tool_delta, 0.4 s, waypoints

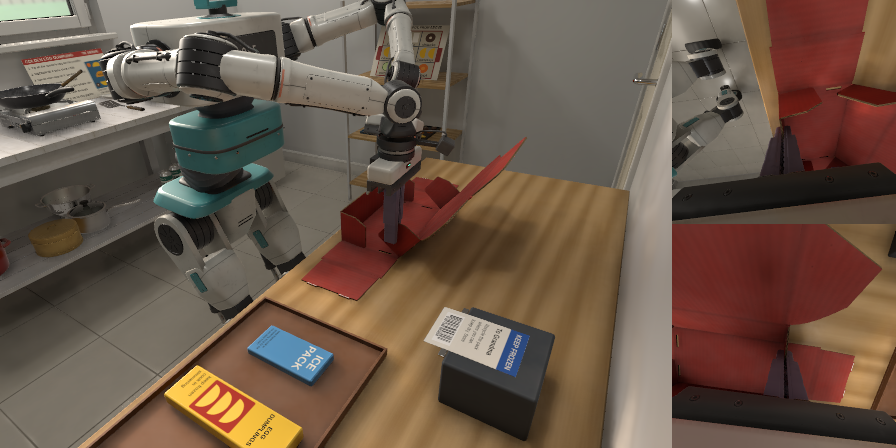R 88 429 698, -2 100 2, -54 0 -84, 3. L 87 423 913, -24 91 -35, 84 1 -54, 2. Base. Camera 480, -3 50 87, 100 5 0

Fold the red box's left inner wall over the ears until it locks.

R498501501499507500497 L501500500500500499498 B500500500
